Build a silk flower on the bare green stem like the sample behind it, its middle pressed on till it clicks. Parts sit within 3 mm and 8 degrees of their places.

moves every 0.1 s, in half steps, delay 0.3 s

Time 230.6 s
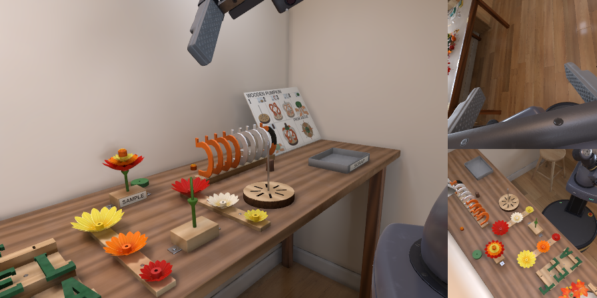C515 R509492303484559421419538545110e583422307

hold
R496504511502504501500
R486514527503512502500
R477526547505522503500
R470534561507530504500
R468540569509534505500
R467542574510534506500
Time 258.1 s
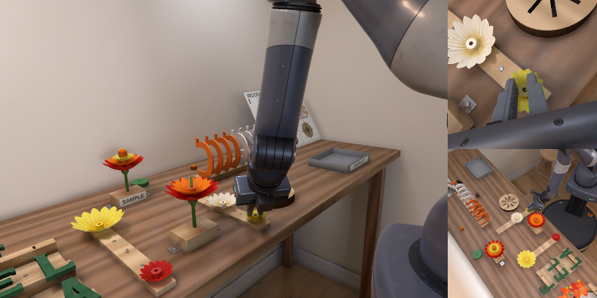C515 R516581409491580559599500514015e529451366

R476442490
R469450489
R465454488
R462456486
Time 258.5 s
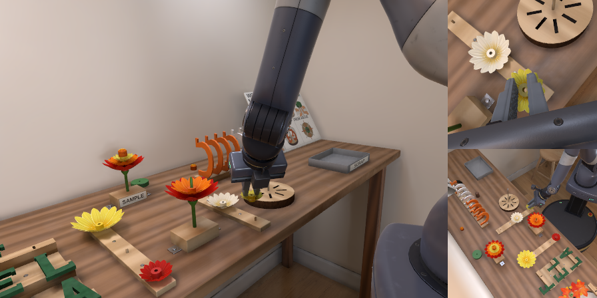C515 R513567408491580559599500514015e535440356

R456456483
R442454479
R431454475
R424462471
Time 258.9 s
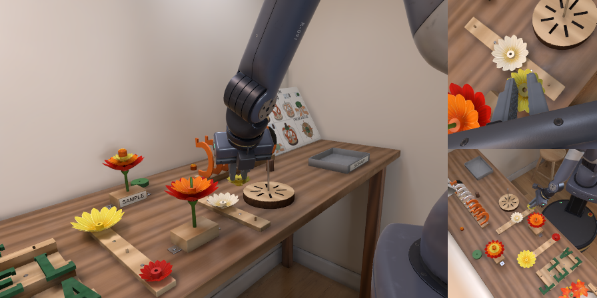C515 R506557405491580559599500514015e538434346

R424472471
R441490478
R460504485
R481506493
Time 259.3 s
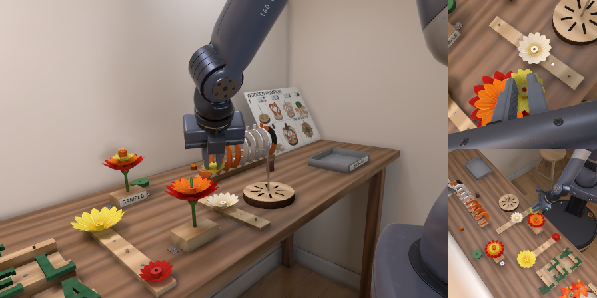C515 R493548401491580559599500514015e537432338

hold
R502500501
hold
hold
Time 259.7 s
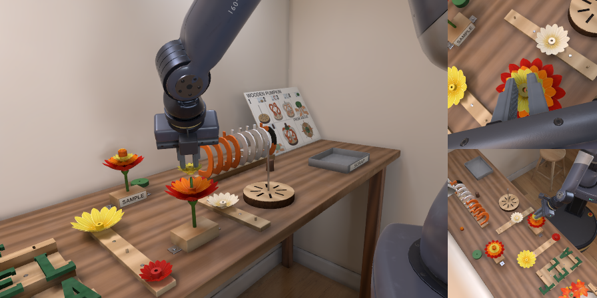C515 R481547396491580559599500514015e532433337

hold
R503504499499500502500
R504512500500502504500
R503516502
R500518500499500502500
R500526500
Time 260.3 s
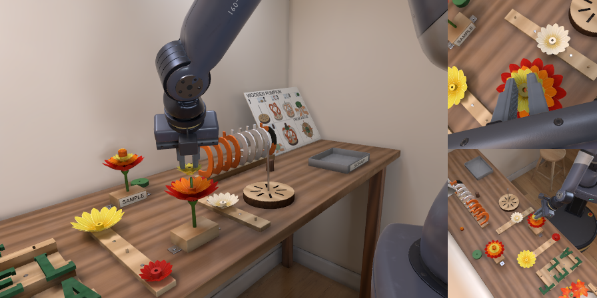C515 R481547396491580559599501514015e532433337

R500530500
R500520500
R500512500500502500510
R500502500500502500507
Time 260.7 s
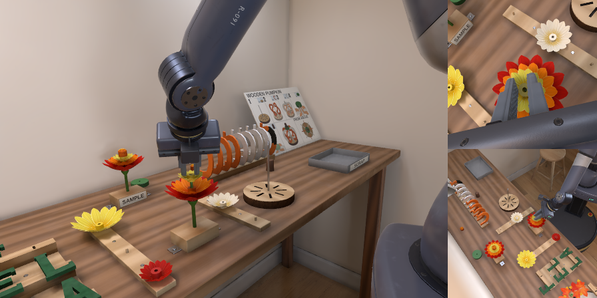C515 R481552396490580559599503513016e529435339

hold
hold
hold
hold
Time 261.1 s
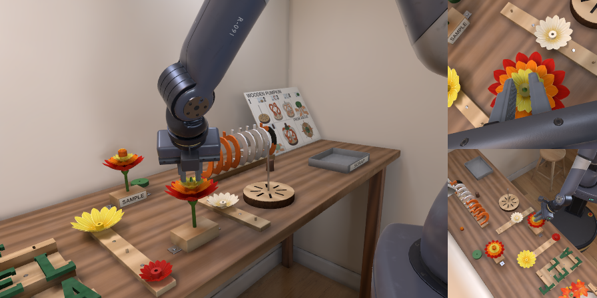C515 R481554396490580559599503513019e527437340

R502484501
R503470502500502500513
R502470508502508501500
R501478517503514499500
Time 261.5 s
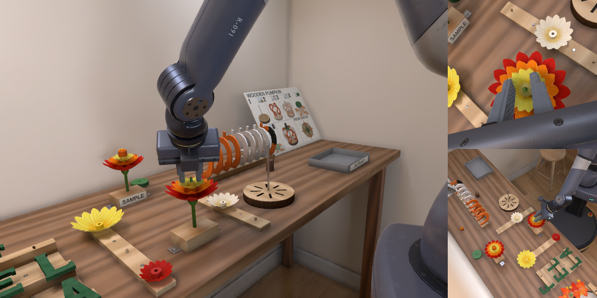C515 R481554396491580559599502513023e527437340

R501486526504520498500
R502492532507526497500
R503496534507532497500
R502498536507534497500
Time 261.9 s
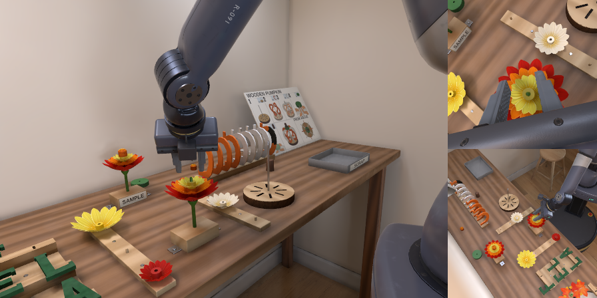C515 R481549398494580560600502507036e530435339

R503502534508536498500
R502502532508534498500
R502502532507534497500
R503502534507534497500
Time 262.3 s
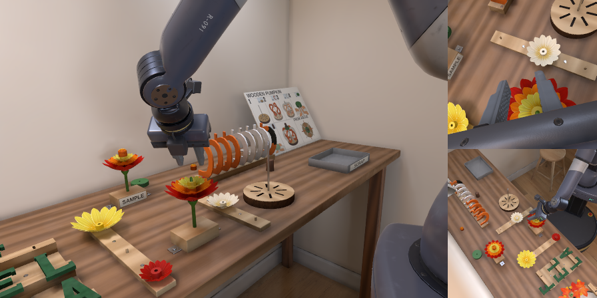C515 R481548405508577563599500487036e524439342

R502504536508534498500
R502506536508532498500
R503506534507526497500
R501504529504520498500
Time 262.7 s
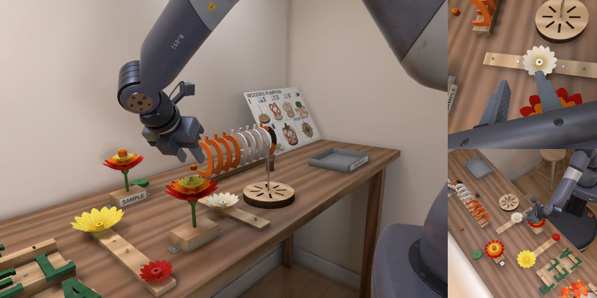C515 R481549413528573562591500459036e517447347

R501502517
hold
hold
hold
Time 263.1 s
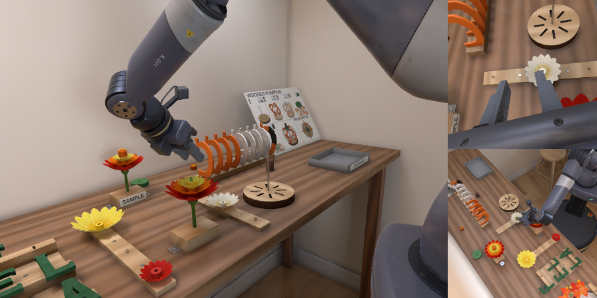C515 R481550420542570558581500441036e512455353

B501499500
B505494500
B513485500
B522474500
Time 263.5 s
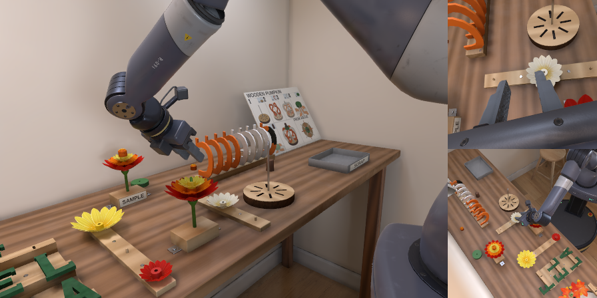C515 R481550421543570557580500440036e512456353

B530465500
B535459500
B538455500
B538455500
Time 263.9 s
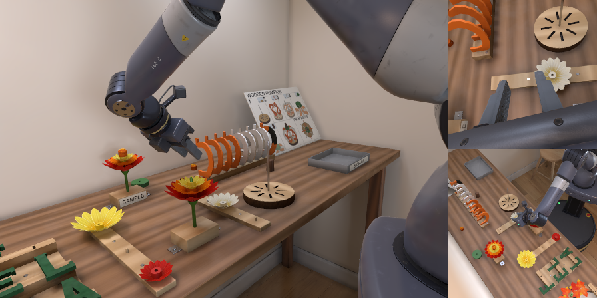C515 R479550428542570558580500440036e509456361

B536458500
B531464500
B524472500
B516481500
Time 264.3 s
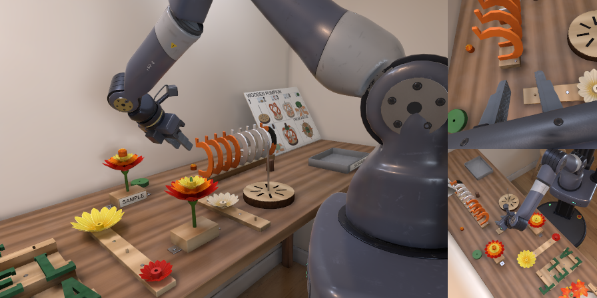C515 R471550453543570557580500440036e501456385

B507491500
hold
hold
hold
